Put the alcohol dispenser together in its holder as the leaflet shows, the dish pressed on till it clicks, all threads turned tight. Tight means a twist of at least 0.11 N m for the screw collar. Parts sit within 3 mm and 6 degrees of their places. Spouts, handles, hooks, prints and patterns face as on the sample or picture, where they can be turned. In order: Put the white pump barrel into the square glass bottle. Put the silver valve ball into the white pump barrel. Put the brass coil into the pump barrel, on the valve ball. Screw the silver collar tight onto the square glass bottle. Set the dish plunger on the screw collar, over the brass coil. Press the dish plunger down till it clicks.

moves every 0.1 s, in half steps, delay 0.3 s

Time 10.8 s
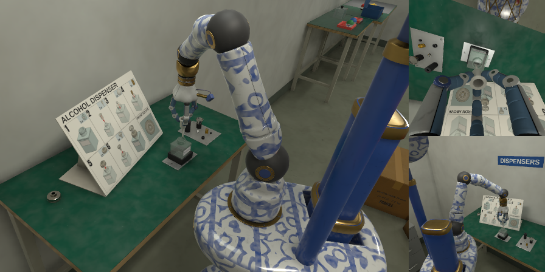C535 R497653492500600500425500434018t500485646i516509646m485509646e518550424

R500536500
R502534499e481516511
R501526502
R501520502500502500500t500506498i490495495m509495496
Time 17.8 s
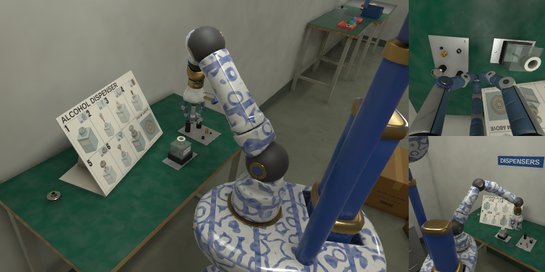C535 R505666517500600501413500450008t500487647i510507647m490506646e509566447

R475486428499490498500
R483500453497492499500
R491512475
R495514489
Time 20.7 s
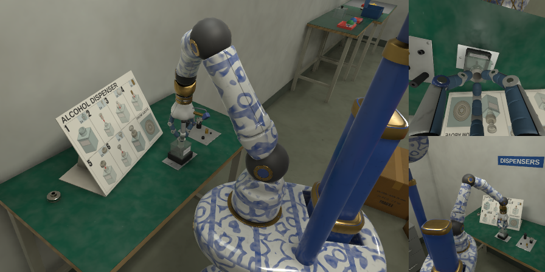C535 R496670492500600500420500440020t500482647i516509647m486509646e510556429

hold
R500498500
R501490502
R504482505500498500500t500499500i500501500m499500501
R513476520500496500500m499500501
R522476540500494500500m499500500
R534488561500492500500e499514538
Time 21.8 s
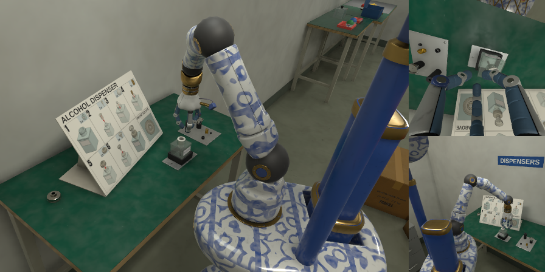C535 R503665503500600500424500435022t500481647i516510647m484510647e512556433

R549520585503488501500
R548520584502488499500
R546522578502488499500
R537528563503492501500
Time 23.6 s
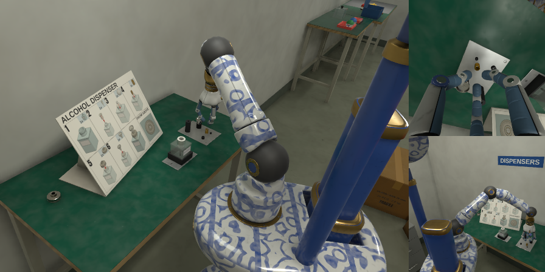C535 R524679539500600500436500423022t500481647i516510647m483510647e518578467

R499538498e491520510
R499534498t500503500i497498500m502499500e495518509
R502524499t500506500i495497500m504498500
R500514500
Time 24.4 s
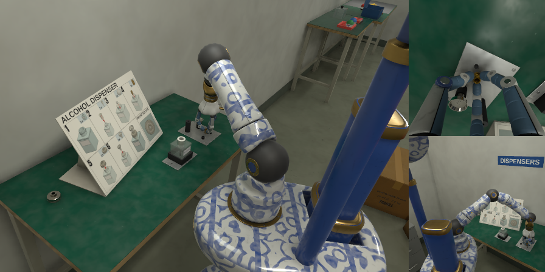C535 R524691539500600500436500423013t500486647i512507647m486508647e516584470

Rt500507495i490494493m510494494
Rt500509495i488493493m512494493
R500498500i489494494m511494494
R500488500
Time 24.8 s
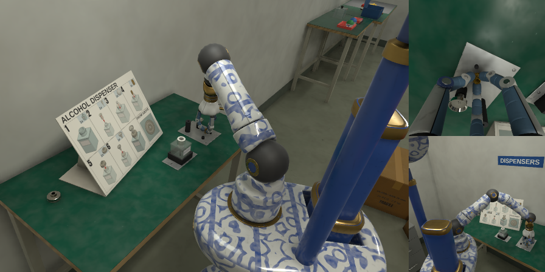C535 R524691539500600500436500423010t500488647i511506646m487507646e516584470

R499474498
R492454488500498500500
R487438475500494500500
R475432454500490500500
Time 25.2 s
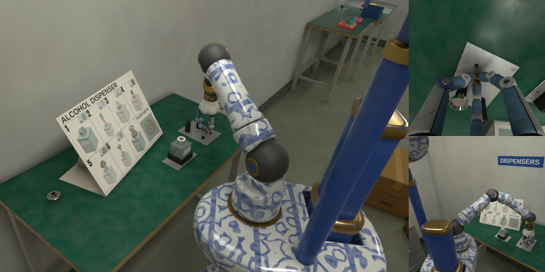C535 R524690539500600500436500423009t500488646i510506646m488507646e516584470

R462436434500486500500e486438434
R454444422500484500500e485440428
R452452416497484499500
R451456415497484499500
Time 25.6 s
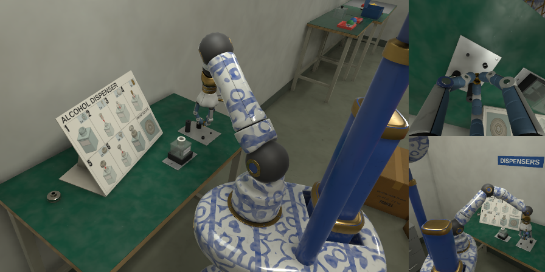C535 R520677531500600501441500419009t500488646i510507646m488507646e516574462

R451458415497482499500
R450458413498482501500
R452460416498484501500
R457470429499486498500e510472443
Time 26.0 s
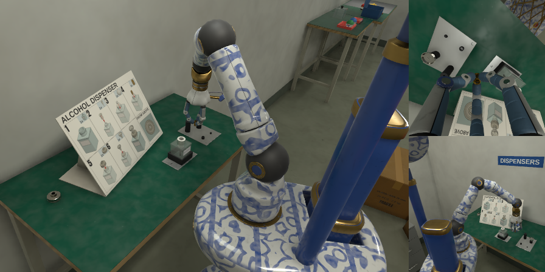C535 R509666513500600501451500413009t500488646i510507646m488507646e514561446

R464482439499488498500e506482454
R475498459498492501500
R488510479498494501500
R494512492
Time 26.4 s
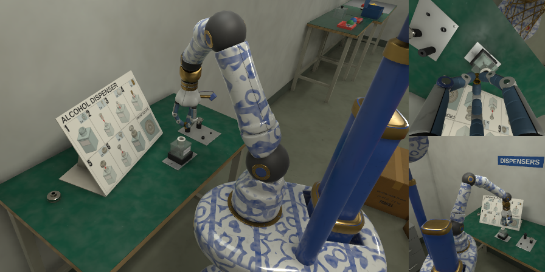C535 R499659497500600501461501408009t500488646i510507646m488507646e518552431

R497508497
hold
hold
R500500500i490494495m512495494
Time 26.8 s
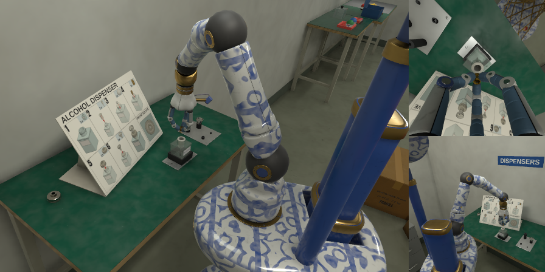C535 R496660492500600500465500406009t500488646i510507646m488507646e518551428

hold
hold
R503508501
R504516500
R504522500
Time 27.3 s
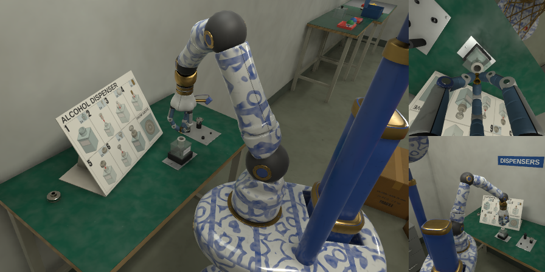C535 R496661492500600500465500406009t500488646i511507646m488507646e518551428

R504526500
R504528500
R502526499t500506498i492495496m508496496
R500518500t500502499i497498499m503498499
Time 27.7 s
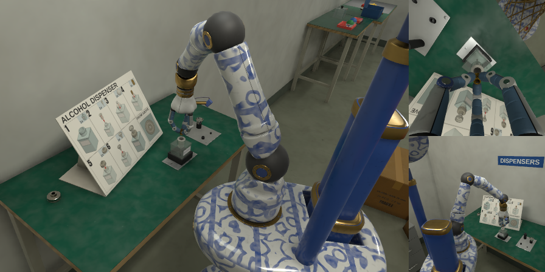C535 R497664492500600500465500406009t500488646i511507646m488507646e517552429

R500512500t500499500i501500500m499500500
Rt500499500i501501500m499501500
Rt500498500i502501500m499501500
Rt500498500i502502500m498501500
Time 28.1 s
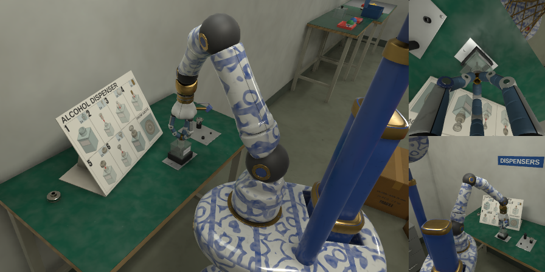C535 R497669492500600500465500406010t500488646i511507647m488507646e515554432

Rt500496500i504503500m497502500
Ri505503500
Ri504502500
R500500500i501500500
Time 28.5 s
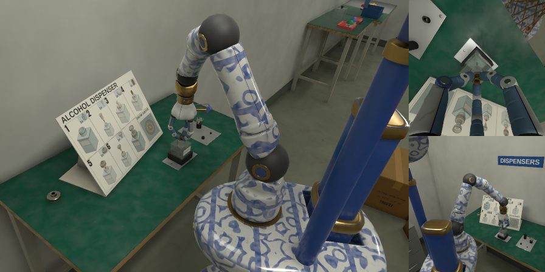C535 R497670492500600500465500406014t500485647i512507647m486508647e514554432

Rt500500499
hold
Rm499501500
Rm499501499
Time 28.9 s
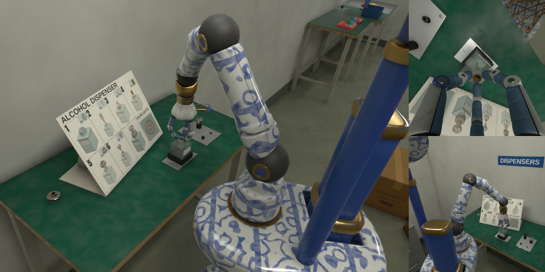C535 R497670492500600500465500406021t500482647i517510646m484510646e515554432

hold
Rt500499500i501500500
Rt500499501m501499501
R507494501t500498501m501499501
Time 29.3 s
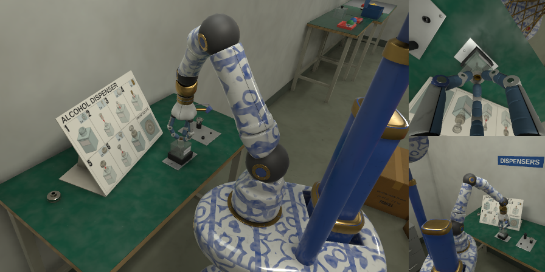C535 R497670492500600500465500406021t500483646i516509646m483510646e514554432

R516490502m500499501
R519494503
R516500502
R509506500
R504510500
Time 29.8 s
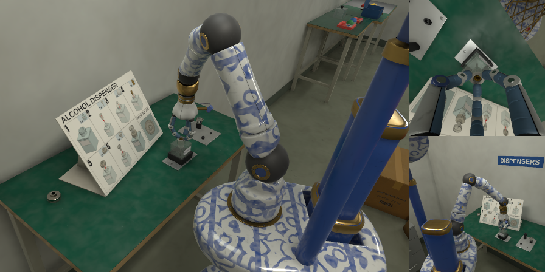C535 R499669492500600500465500406022t500481647i517510646m483510646e516553432

R500512500
R500512500
R501508502
hold
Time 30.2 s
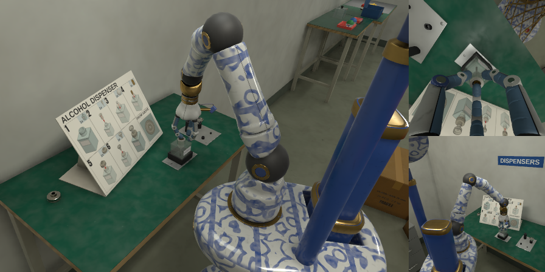C535 R501670493500600500465500406023t500481647i517510646m483510647e516553432

R502502504
R502502504
hold
Rm499500501
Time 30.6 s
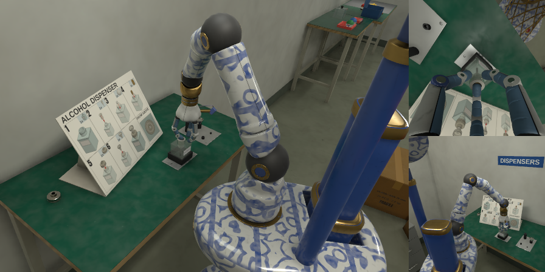C535 R501671493499600500465500406022t500481647i517510646m484509646e516554433

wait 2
R500492500
R497480499
R489464485500504500500
R477458469500506500500t500497500i502502500m498501500
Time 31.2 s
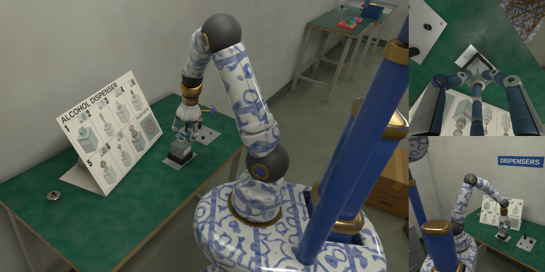C535 R502671493499600500465500406022t500481647i517510646m484510646e516554434

R460466445499510498500t500492500i507504500m493504500e506482449
R446480428499514498500t500487500i512507500m489506499e501486447
R440496419500516500500t500489500m490506500e499490452
R439504418500516500500e494494457
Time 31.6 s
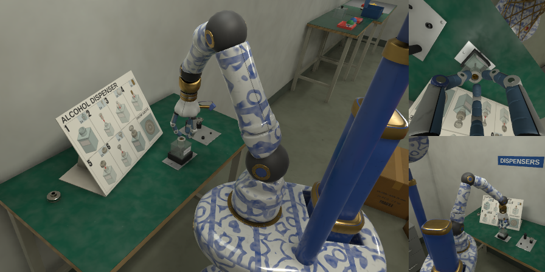C535 R499665490499600500463500407024t500480647i517510646m483510647e519551429

R439508418498516501500m497502500e491498460
R439508418498516501500
R441510417500516500500
R439510418500516500500
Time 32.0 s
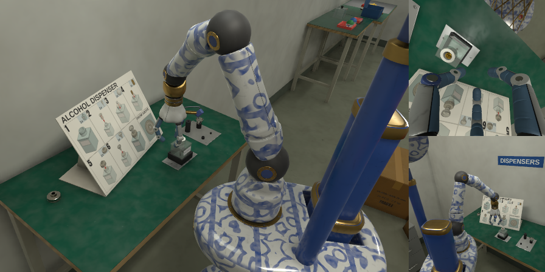C535 R487663473500600501452501412049t500467647i528516646m472516647e518549418

R437508418498516501500
R437508417498516501500
R436508421498516501500
R433510423498516501500e468520457
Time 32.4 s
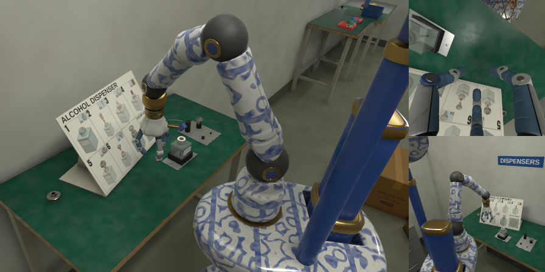C535 R473665455500600501442501419051t500467647i529517647m471517647e516549409

R426510428498516501500
R421510435500516500500
R415510446501518502500
R408510456499518503500
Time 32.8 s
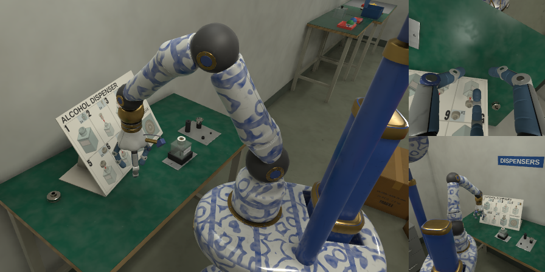C535 R459667438500600500432500427051t500467647i529517647m471517647e510553400

R404510471498518501500
R399510486498518501500e439564490
R397510500499518503500
R395508510501516502500
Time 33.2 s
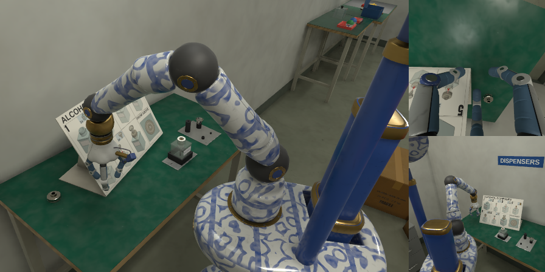C535 R440669425500600500423501436051t500467647i529517647m471517647e500561393

R396508518501516502500
R402514520499516503500
R419520519499514503500
R439526516500510504500
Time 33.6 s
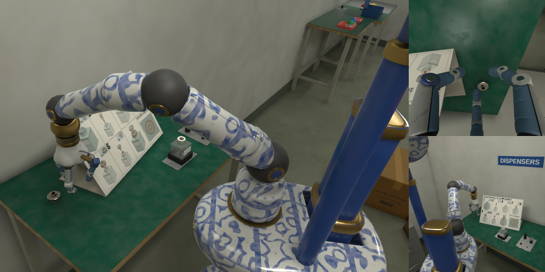C535 R418671424501600500415501447051t500467647i529517647m471517647e486576393

R463526510
R484522507501502502500
R494514507
R497506503
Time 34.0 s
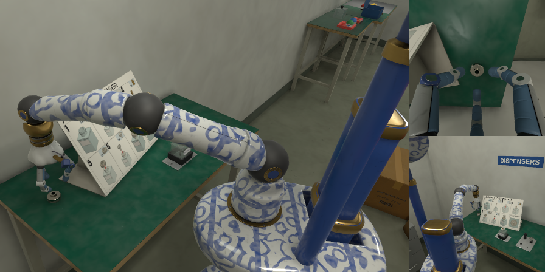C535 R400676427501600500410501456051t500467647i529517647m471517647e475594401

hold
R501500502
hold
hold
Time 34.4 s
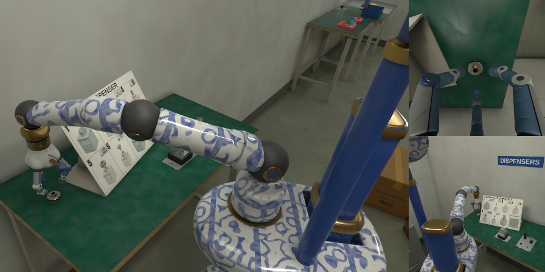C535 R398679427500600500410500457051t500467647i529517647m471517647e474599403

R500500500
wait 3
R501510502
R500524504
R498540505
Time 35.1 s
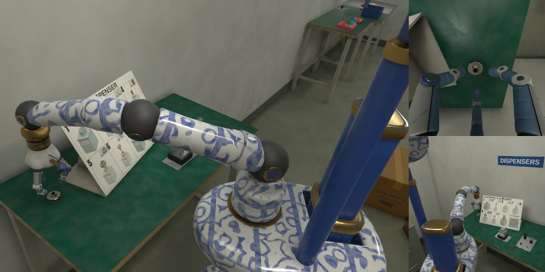C535 R398679427500600500410500456051t500467647i529517647m471517647e474598403

R496550506
R498548505
R499538503t500503500i498499500m502498500
R500526500t500505500i496498500m504497500
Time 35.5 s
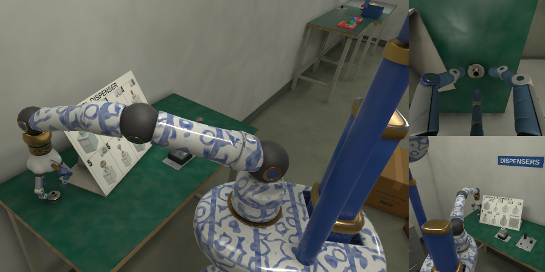C535 R398686428500600500410500456051t500467647i529517647m471517647e473601403

R500516500t500505500
R500508500t500505500i496498500m504498500
Rt500505500i496497500m505498500
Rt500505500i496497500m504498500
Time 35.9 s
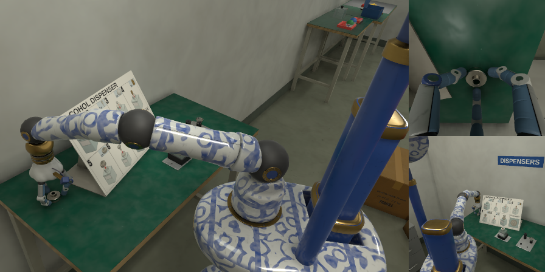C535 R397693429500600500410500456045t500470647i527516647m473515647e472606404

Rt500500499i496497500m501500500
Rt500504498i495497498m505496498
Rt500511496i488493494m513492494
Rt500516494i483491491m519489491
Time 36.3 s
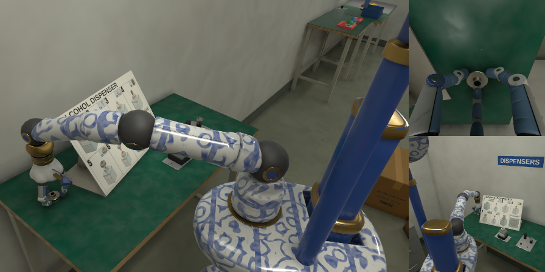C535 R397694429500600500410500456038t500474647i524514647m476514647e471607404

Rt500512496i486493494m515492493
R501498502
R501488502
R502476499i487492494e504488489
